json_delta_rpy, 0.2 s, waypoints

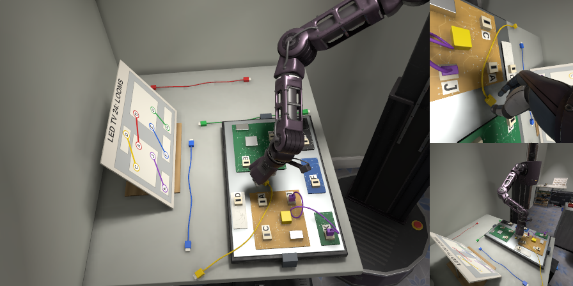R 444 -340 80, -40 -16 -90, 87 -38 -32, 11, tips 13 23 105, 13 57 106, 6 36 62, -9 34 56, -18 33 50. Base. Camera 1019 -71 1040, -50 -38 -78, -55 83 -6

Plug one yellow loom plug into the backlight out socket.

{"arm": {"position": {"x": 0.2, "y": -0.6, "z": 17.3}, "rotation": {"roll": 0.0, "pitch": 0.1, "yaw": 0.0}, "thumb": {"thumb_x": 0.0, "thumb_y": -0.2, "thumb_z": 0.0}, "index": {"index_x": -0.1, "index_y": -0.7, "index_z": 0.0}, "middle": {"middle_x": -0.1, "middle_y": 0.4, "middle_z": 0.6}, "ring": {"ring_x": -0.1, "ring_y": 0.3, "ring_z": -0.5}, "little": {"little_x": 0.2, "little_y": 0.0, "little_z": 0.1}}}
